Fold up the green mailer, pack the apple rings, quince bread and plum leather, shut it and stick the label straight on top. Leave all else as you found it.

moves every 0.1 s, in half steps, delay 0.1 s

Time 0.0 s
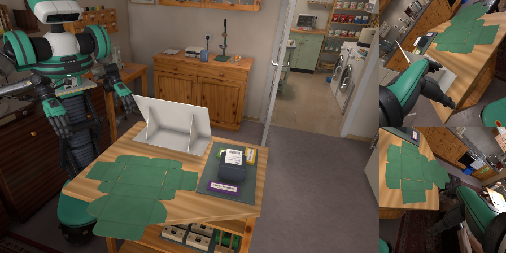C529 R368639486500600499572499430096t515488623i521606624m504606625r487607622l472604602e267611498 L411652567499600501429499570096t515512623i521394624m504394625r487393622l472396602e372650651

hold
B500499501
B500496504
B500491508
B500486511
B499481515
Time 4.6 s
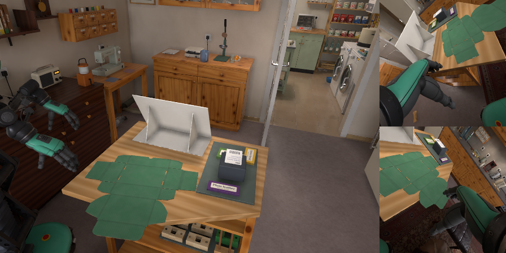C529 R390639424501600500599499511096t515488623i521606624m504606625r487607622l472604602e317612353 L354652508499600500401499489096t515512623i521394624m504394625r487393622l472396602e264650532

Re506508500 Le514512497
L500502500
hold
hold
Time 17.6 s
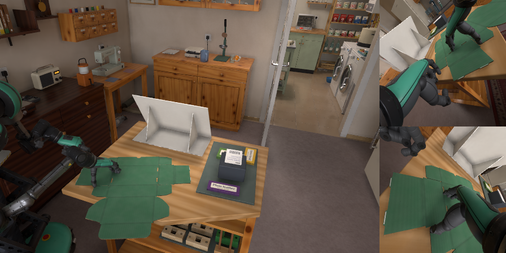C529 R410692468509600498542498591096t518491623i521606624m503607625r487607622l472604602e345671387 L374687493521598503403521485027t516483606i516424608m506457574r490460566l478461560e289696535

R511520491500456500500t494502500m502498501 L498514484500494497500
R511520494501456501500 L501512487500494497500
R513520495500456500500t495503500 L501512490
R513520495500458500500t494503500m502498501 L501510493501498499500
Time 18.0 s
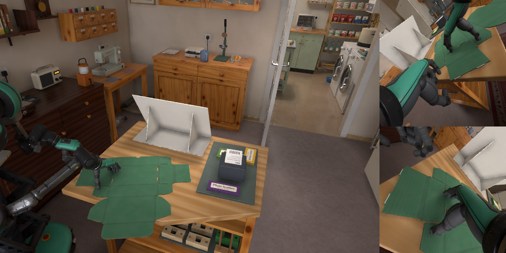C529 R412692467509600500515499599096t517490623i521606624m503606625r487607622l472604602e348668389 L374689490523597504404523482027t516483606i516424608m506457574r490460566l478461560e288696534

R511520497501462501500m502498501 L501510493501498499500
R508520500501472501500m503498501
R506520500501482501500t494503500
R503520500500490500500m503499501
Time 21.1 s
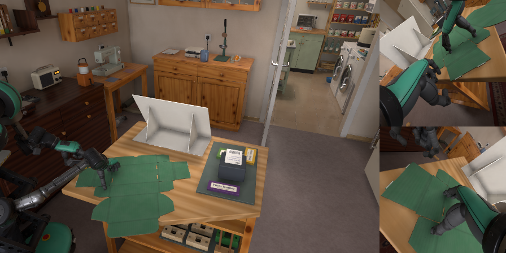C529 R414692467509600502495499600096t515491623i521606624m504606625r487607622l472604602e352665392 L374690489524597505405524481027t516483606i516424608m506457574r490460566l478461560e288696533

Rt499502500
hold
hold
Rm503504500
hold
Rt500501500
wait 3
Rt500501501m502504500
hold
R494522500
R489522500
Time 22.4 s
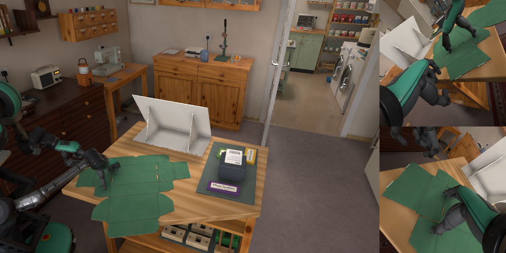C529 R414692467509600502495498600096t515491623i521606624m504606626r487607622l472604602e351665392 L374690489524597505405524481027t516483606i516424608m506457574r490460566l478461560e288696533

R477522501
R469520501
R460520501t505503501
R459518503t507503501m503499500
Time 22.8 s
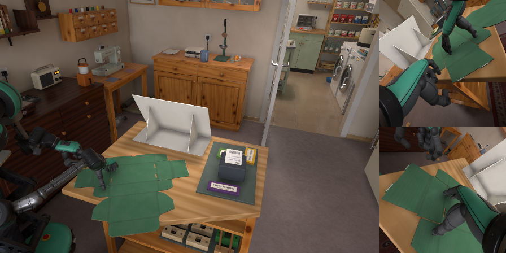C529 R411692467510600502495498600096t510489622i521606624m504610625r487607622l472604602e350666390 L374690489524597505405524481027t516483606i516424608m506457574r490460566l478461560e288696533

R460518501t509502501m503498500
R466518501t510502501m502496501
R475518501t510502501m502495501
R480518501t510502501m501495501
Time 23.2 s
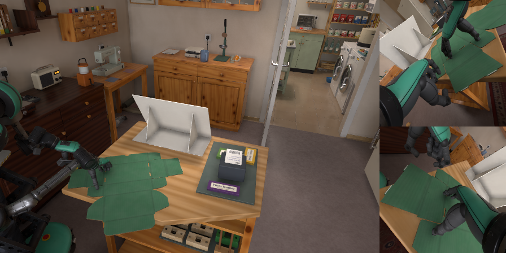C529 R404692468510599502494499600096t511489622i521606624m505611624r487607622l472604602e347669387 L374690489524597505405524481027t516483606i516424608m506457574r490460566l478461560e288696533

Rm501494501
Rt509503501
Rm501494501
Rt509503501m501494502
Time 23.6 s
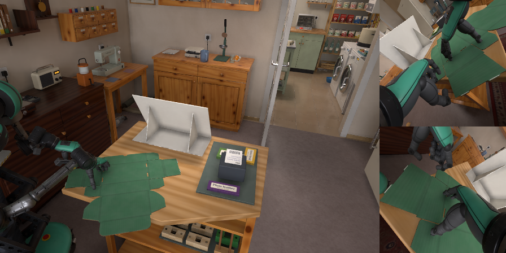C529 R402692468509600503494498600096t515488622i521606624m504609625r487607622l472604602e346669386 L374690489524597505405524481027t516483606i516424608m506457574r490460566l478461560e288696533

Rm501493502
hold
Rm501492502
hold
hold
Rm501491501
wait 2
Rm501490502
Rt507504501
Rt506504501
hold
Rt505504500m501489501
Rt504504500
Rt505504501
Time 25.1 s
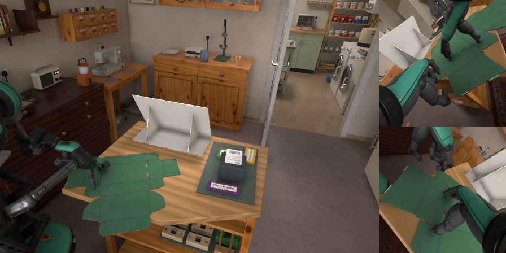C529 R402692468509600503493498600096t515488622i521606624m504608625r487607622l472604602e346669386 L374690489524597505405524481027t516483606i516424608m506457574r490460566l478461560e288696533

Rt502505501m501489502
Rt502504501
Rt504504501
Rt504504501
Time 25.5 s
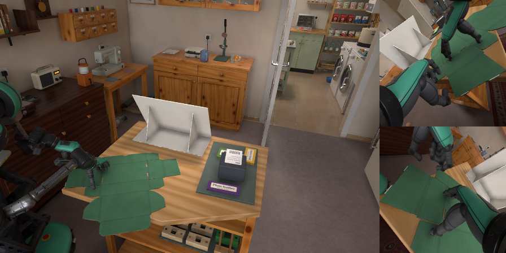C529 R402692468509600503494498600096t515488622i521606624m503606625r487607622l472604602e346669386 L374690489524597505405524481027t516483606i516424608m506457574r490460566l478461560e288696533

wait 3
Rm502490502
R500514497 L507502504500502500500t499505505i499495505
R500506497 L517498511500506500500t499510512i499489513
R507492493 L533494523502514504500t499513516i499488516
R519474485 L551488537503526506500t498517512i500486511
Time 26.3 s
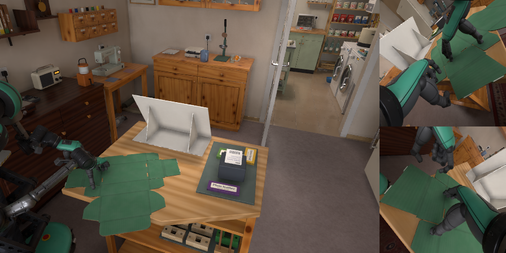C529 R402692468509600503494498600096t517490623i521606624m504603626r487607622l472604602e346669386 L376690490524597505404524484039t515490616i515414618m506457574r490460566l478461560e289696534

R542466473t499499501m501499500 L567482549504534507500t499517505i500485503
R562474460t497497500m499507499 L574480556504538507500t502513500i501488499
R565488457m499509498 L577480558503538508500t501507499i500492498
R550496467 L580478558503540508500t500504499i500496499
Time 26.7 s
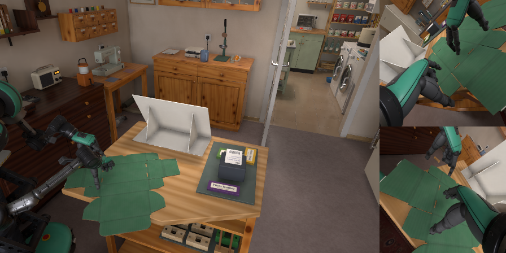C529 R411686462508600503494498600096t516489623i521606624m505602626r487607622l472604602e350665387 L390686500519598502402518508067t515509624i515397624m506457574r490460566l478461560e298693540

R528498482t499499500 L581478557504540507500
R511500494 L582478555503540506500
L585484541503540506500
L590492516504542507500
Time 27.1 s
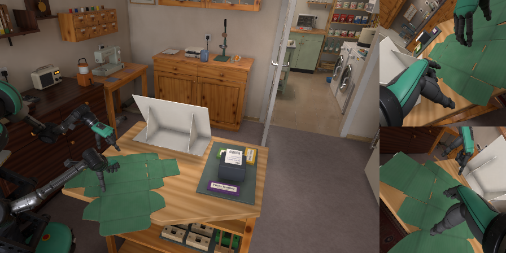C529 R416685458508600503494498600096t515488623i521606624m504606625r487607622l472604602e352662388 L408680512513599500409512539072t515512623i515394623m506457574r490460566l478461560e316683548

L593504486504542507500
L589514460504538504500
L583520446504534504500
L582520439504534504500e574434459
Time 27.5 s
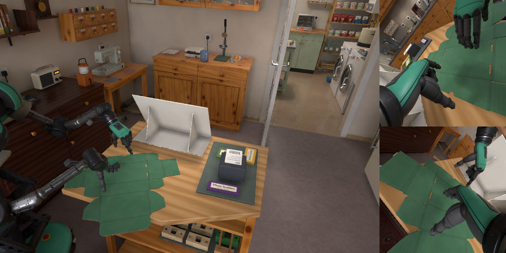C529 R416685458508600502494498600096t515488623i521606624m504606625r487607622l472604602e352662388 L426682507508600500422506562072t515512623i515394623m506457574r490460566l478461560e332672543

L580520441503532503500e574422459
L578520447504530501500
L566526453504528501500
L550538462503522500500
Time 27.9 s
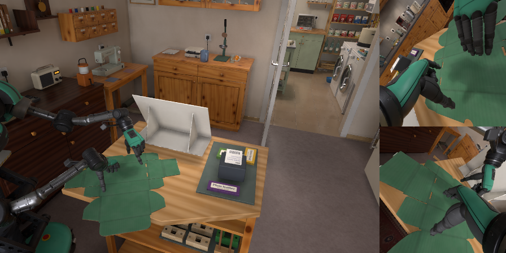C529 R416685458509600502494498600096t515488623i521606624m504606625r487607622l472604602e352662388 L440685497505600501436503577072t515512623i515394623m506457574r490460566l478461560e343659536

L529548475503512500500
L512546490
L503536497
L500524500
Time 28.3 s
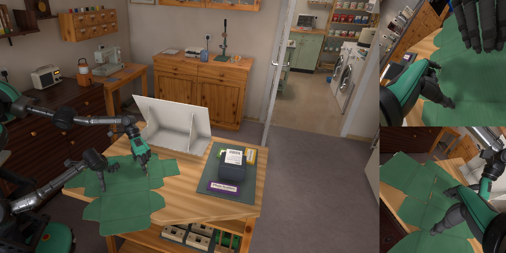C529 R416685458508600502494498600096t515488623i521606624m504606625r487607622l472604602e352662388 L445693493504600502442501581072t515512623i515394623m506457574r490460566l478461560e350649526

L499518501
hold
Lt502499500
Lt502498501
L500516503i501501500
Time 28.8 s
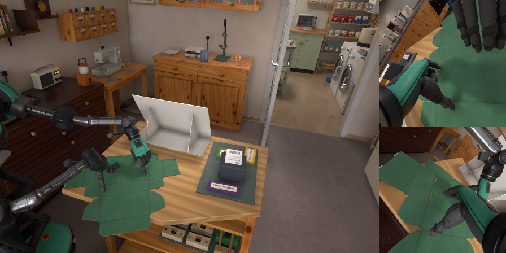C529 R416685458509600503494498600096t515488623i521606624m504606625r487607622l472604602e352662388 L445693492505600502442501581073t514514622i515394623m506457574r490460566l478461560e350650525

Lt503498501
Lt503498501
hold
L499516504t503497501
L493516507497494500500
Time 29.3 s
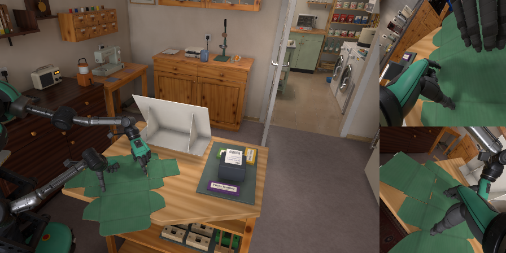C529 R416685458509600503494498600096t515488623i521606624m504606625r487607622l472604602e352662388 L446693492505600503442501581073t515513623i515394623m506457574r490460566l478461560e350649525

L485514510497486500500
L474514516497476500500
L464514518497468500500
L455514516497462500500t506500500
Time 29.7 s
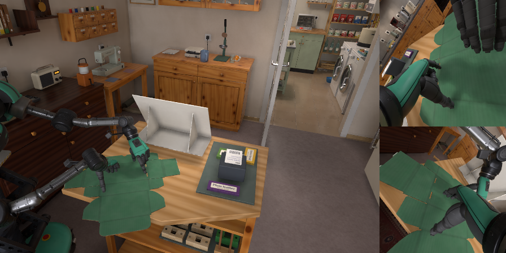C529 R416685458508600503494498600096t515488623i521606624m504606625r487607622l472604602e352662388 L443693494505600503435501576070t512510623i516395623m506457574r490460566l478461560e347656529

L452516510497460500500t507500500e452556545
L451516506497460500500t507501500e455546540
L451516503497460500500t508501500e459544530
L450516500497462500500t508500500
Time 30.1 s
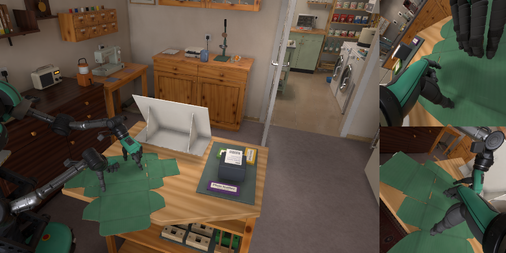C529 R416685458509600503494498600096t515488623i521606624m504606625r487607622l472604602e352662388 L435693496504600504417501556070t513511623i516395623m506457574r490460566l478461560e338667538

L456514500497466500500
L467514500497474500500t508497500
L479516499500484500500
L487516499t508498500
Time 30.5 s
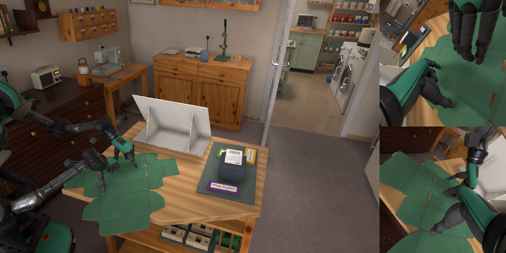C529 R416685458508600503494498600096t515488623i521606624m504606625r487607622l472604602e352662388 L427693497503600504407501536070t516511623i516395623m506457574r490460566l478461560e332673540

Lt506499500
L496514499499498499500t507499500
Lt504500500
L497514497
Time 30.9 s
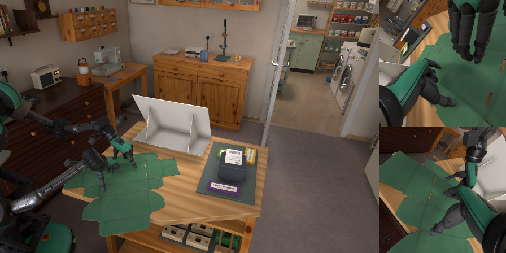C529 R416685458508600503494498600096t515488623i521606624m504606625r487607622l472604602e352662388 L426693497502600505406501534068t517509623i516395623m506457574r490460566l478461560e331674540

L497512497t499499500
L499504499
L501494499499502499500t503499500
L517480497499516499500t503500500
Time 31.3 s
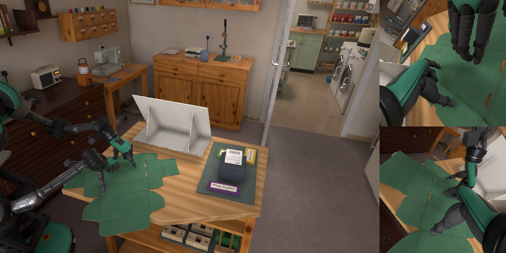C529 R416685458508600503494498600096t515488623i521606624m504606625r487607622l472604602e352662388 L426693497502600505406501534068t516509622i516395623m506457574r490460566l478461560e331674540

L534472496499530499500t501501501
L552476494500544500500t499503501
L561488494501552499500t497503500
L565492492500556497500t501503499
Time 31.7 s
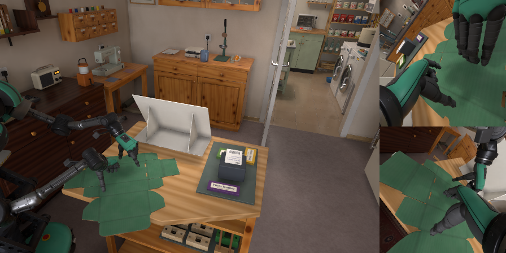C529 R416685458509600502494498600096t515488623i521606624m504606625r487607622l472604602e352662388 L434688496503600504416501555070t517511624i516395623m506457574r490460566l478461560e337668539

L561494494499552499500t498501499
L545494496500538500500
L528496496501524499500t498500500
L511500497500512497500
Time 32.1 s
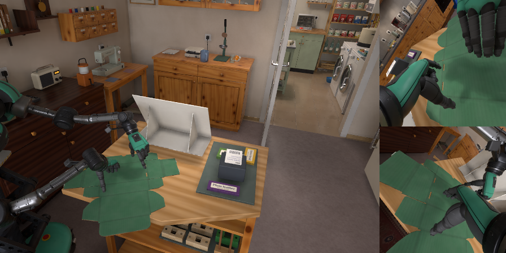C529 R416685458508600502494498600096t515488623i521606624m504606625r487607622l472604602e352662388 L444687494504600502438501579071t515512623i516395623m506457574r490460566l478461560e348652531

L503502500
hold
hold
hold
hold
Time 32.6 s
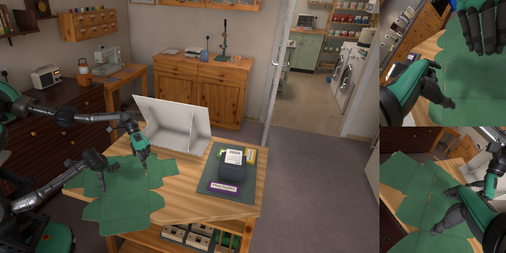C529 R416685458508600503494498600096t515488623i521606624m504606625r487607622l472604602e352662388 L445686494505600502441502581072t515512623i516395623m506457574r490460566l478461560e349649529

L497500500
hold
hold
L499502499
hold
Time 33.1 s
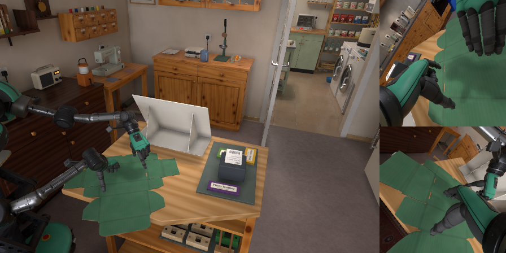C529 R416685458508600503494498600096t515488623i521606624m504606625r487607622l472604602e352662388 L445686494505600502441502581072t515512623i516395623m506457574r490460566l478461560e349650529

hold
Lm500500501
Li501500501m499499512r500501505l501501501
Li503499501m498489532r499499524l502503513
Li505500500m498460546r497474549l499491538
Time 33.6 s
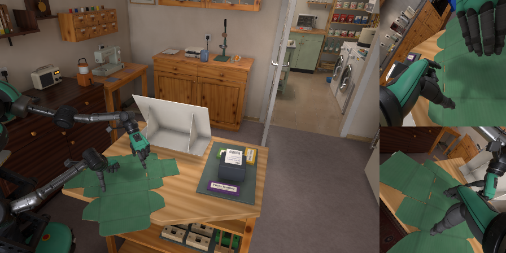C529 R416685458508600503494498600096t515488623i521606624m504606625r487607622l472604602e352662388 L445686494505600502441502581072t515512623i516394624m506457582r490461570l479462561e349650529

Lm499441536r498446548l493459546
Lm500450516r498438527l491438528
Lm500478501r500465507l495447504
Lm500492500r500485498l499475494
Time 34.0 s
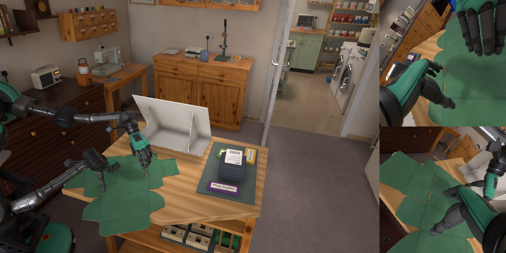C529 R416685458508600503494498600096t515488623i521606624m504606625r487607622l472604602e352662388 L445686494505600502441502581096t515512623i521398626m504397625r487401623l472406607e349650529

Lr500492499l500490495
L500508500m500497500
L500530500l500498499
L500548500
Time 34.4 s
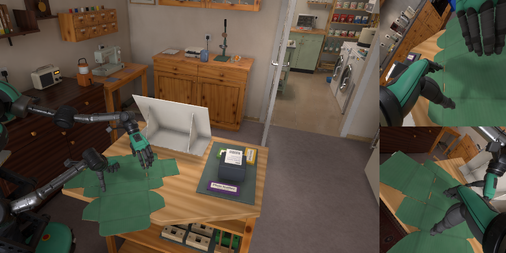C529 R416685458508600503494498600096t515488623i521606624m504606625r487607622l472604602e352662388 L445687494505600502441502581096t515512623i521399626m504394625r487393622l472396602e349650529

L500548500l501500500
L500534500l500499500
L499524501
Li501494498
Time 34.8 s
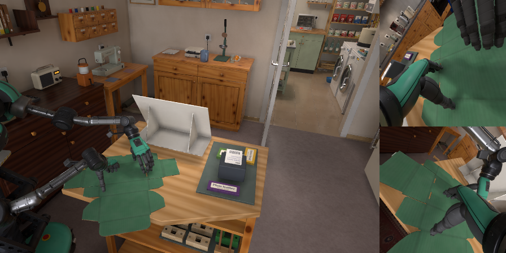C529 R416685458509600503494498600096t515488623i521606624m504606625r487607622l472604602e352662388 L445693494506600501441503581096t515513622i521399626m504395625r487393622l472396602e349652528

L500522503500500503500i501493498
Lt501498501i501493498m501499501
Li500497499m501498501
Lt501497501i500501500
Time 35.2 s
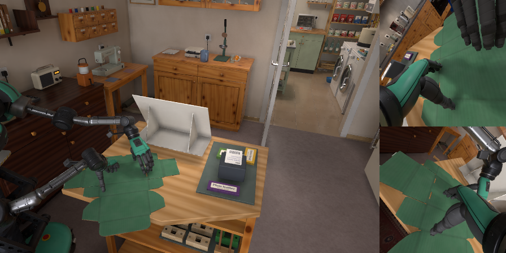C529 R416685458509600503494498600096t515488623i521606624m504606625r487607622l472604602e352662388 L445693494506600501441503580096t514514622i521392623m504395625r487393622l472397603e349651528

L496522504500498503500i500502501
L490522507500492503500t502497501
L482522513500482503500m500498501
L469522518500472503500
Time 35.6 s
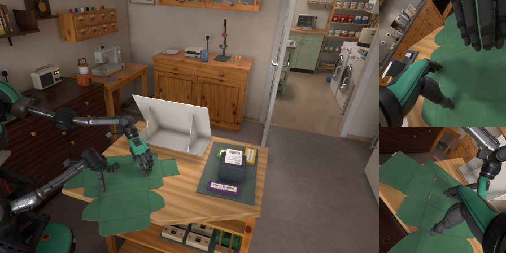C529 R416685458508600503494498600096t515488623i521606624m504606625r487607622l472604602e352662388 L444693494506600502436502577096t510510623i521394624m504391625r487393622l472397603e347655531

L457522520499466501500t507500500m500502501
L451522517499462501500t509500500
L448522512497460503500t510500500m500505501
L449522507497460503500t511500500m500506501
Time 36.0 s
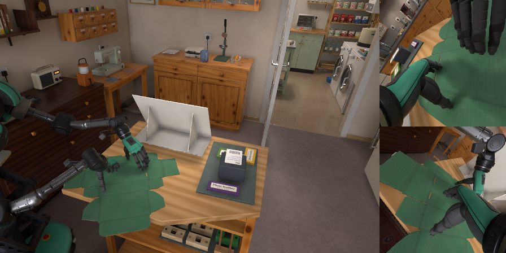C529 R416685458508600503494498600096t515488623i521606624m504606625r487607622l472604602e352662388 L437693497505600504421502562096t510511622i521394624m504389625r487393622l472397603e340664537

L458522504499468501500t511498501
L470522502499478501500t511498501m500506501
L482522502499486501500t511498501m500506500
L489522500m500506500
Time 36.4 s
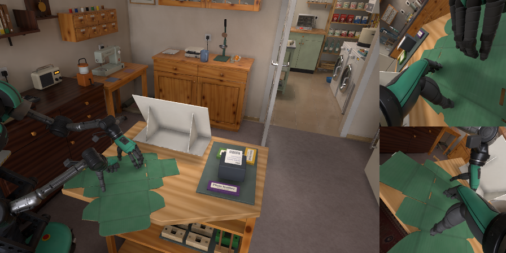C529 R416685458509600503494498600096t515488623i521606624m504606625r487607622l472604602e352662388 L430693498504600504411502545096t514510623i521394624m504392625r487393622l472397603e334671540

Lt511499500
hold
hold
Lt510499501
Lt510499501
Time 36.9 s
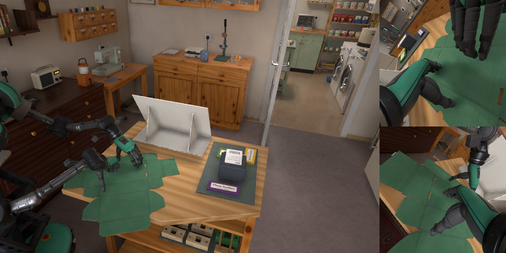C529 R416685458509600503494498600096t515488623i521606624m504606625r487607622l472604602e352662388 L429693498504600505410501544096t516510623i521394624m504394625r487393622l472397603e334671541

Lt509498501
Lt509499500
hold
Lm501502502
Lt507498500
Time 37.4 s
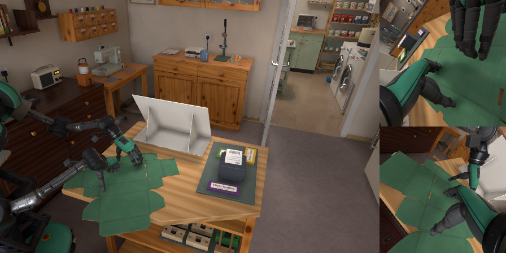C529 R416685458509600503494498600096t515488623i521606624m504606625r487607622l472604602e352662388 L429693498504600504410502544096t518511623i521394624m504395625r487393622l472397603e334671541

Lt505498500
L496524499499498501500t504498500
Lt503498500
Lt502498500m501502500
Lt501498500
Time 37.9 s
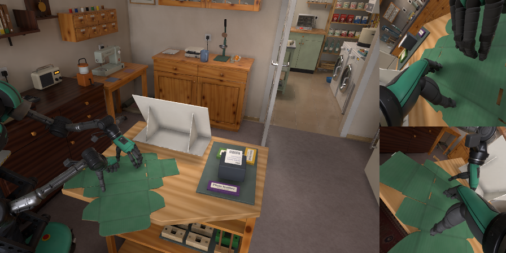C529 R416685458509600503494498600096t515488623i521606624m504606625r487607622l472604602e352662388 L429693498504600504410502544096t517510623i521394624m504394626r487393622l472397603e333672541

Lt501498500
Lt501497501
Lt502496501
Lt504498501
Lt502497501
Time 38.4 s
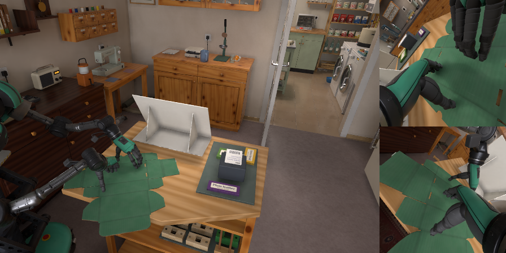C529 R416685458509600503494498600096t515488623i521606624m504606625r487607622l472604602e352662388 L429693498504600504410502543096t517511622i521394624m503394625r487393622l472397603e333672541

hold
hold
Lt502497500m502501501
hold
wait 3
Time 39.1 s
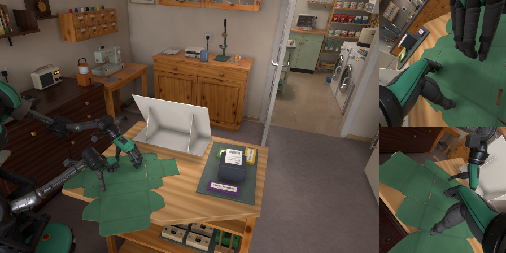C529 R416685458509600503494498600096t515488623i521606624m504606625r487607622l472604602e352662388 L429693498504600504410502543096t517511622i521394624m504393625r487393622l472397603e333672541

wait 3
Lt501498501
hold
L500518500t499485503i500505501m501506500r500506500l500505502
R504504498497498500500 L497510500t498480503i500511501m500511500r500512500l500509504
R507504496496494502500 L494494500499502499500t498480502i500513501m500512500l500510505
R507504493493490502500 L489472500497504497500i500512500m500512500r500510499l500511503
R510504490493488502500 L465462497491510492500t500490500i500511500m500512500r500511500l500512501
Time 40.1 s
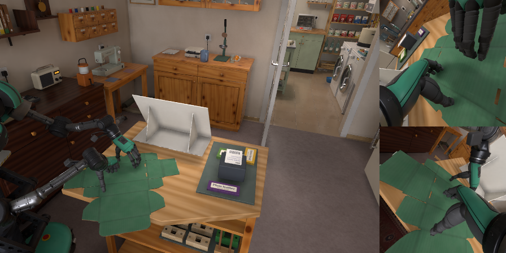C529 R417685458508600501491500600096t515488623i521606624m504606625r487607622l472604602e353661389 L428692498504600504410502544074t515495624i521407626m504405625r487404622l472409608e333672541

R509502487490484502500 L430470492484520485500t500492500i500511500m500512500r500511500l500510500
R511502486487482502500 L402488490480526481500t500492500i500511500m500512500r500512500l500503500e417544556
R514502485487482502500 L394496491478528479500t500498500i500503500m500502500r500507500l500499500
R515502484486482503500 L394498491477530478500t501483498i500510499m500505499r500506500l500501500
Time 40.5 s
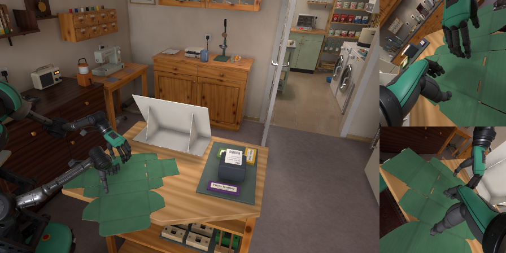C529 R419685455507600494480507598096t515488623i521606624m504606625r487607622l472604602e357656393 L414686496515599491418517555049t515485624i521421626m504419625r487419622l472419609e318679551

R514504483486480503500 L395500489477530478500t500499500i500502500m500504500
R512508484487482502500 L396500488478530479500t500493499i500506499m500505500
R509516487490484502500 L393500488477530481500t500506500i500498500
R507520493493490502500 L402504488478530482500t500504500e399506529
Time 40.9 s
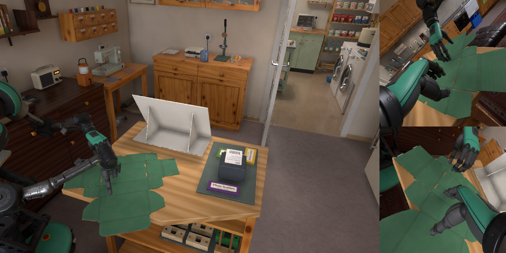C529 R422686451506599487468514594096t515488623i521606624m504606625r487607622l472604602e360652396 L396685493525593475433536565039t515479624i521426625m504423625r487423622l472421609e302684558

R503520497 L413514487480526484500
R500516500 L439526486486518489500
R500514500 L470538488491510495500
L493538490
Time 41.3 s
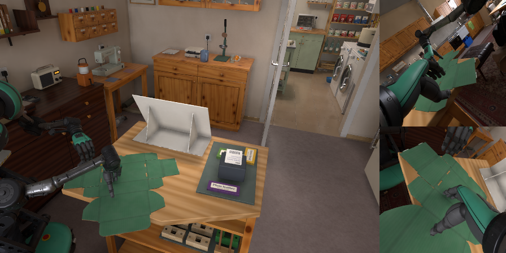C529 R422689450506599484464517592096t515488623i521606624m504606625r487607622l472604602e360652398 L378687490530585457450552569043t515482624i521424625m504424625r487423622l472421609e281684562

R501514499 L501530496
R501514499497500500500m499501501 L503518497
hold
R499512499
